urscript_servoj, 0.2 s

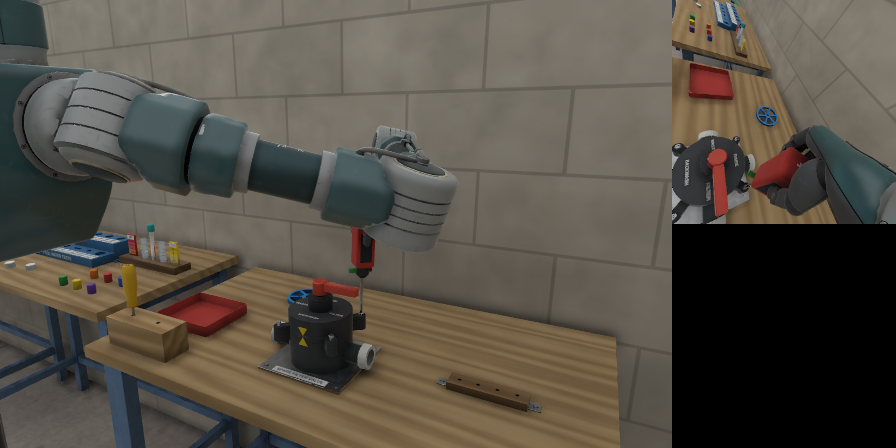R joints 60 57 -57 92 87 -63 -17, 582 -210 275, -4 3 -100, 70 72 -1, 37, tips 16 19 124, 21 70 125, 5 70 125, -13 65 121, -28 66 109. Torso joints 841. Base. Camera -266 -640 538, 84 49 -24, 50 -87 -1
servoj([1.0556, 0.9866, -0.9951, 1.6104, 1.5178, -1.1080, -0.2960])
rq_move(158)
set_thumb([0.016, 0.019, 0.124])
set_index([0.021, 0.070, 0.125])
set_middle([0.005, 0.070, 0.125])
set_ring([-0.013, 0.065, 0.121])
set_little([-0.028, 0.066, 0.109])
set_torso([0.841])
set_base([0.000, 0.000, 0.0000])

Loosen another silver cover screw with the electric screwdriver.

servoj([1.0459, 0.9823, -0.9991, 1.6021, 1.5154, -1.1010, -0.3028])
rq_move(198)
set_thumb([0.017, 0.042, 0.119])
set_index([0.020, 0.057, 0.121])
set_middle([0.004, 0.064, 0.123])
set_ring([-0.013, 0.063, 0.121])
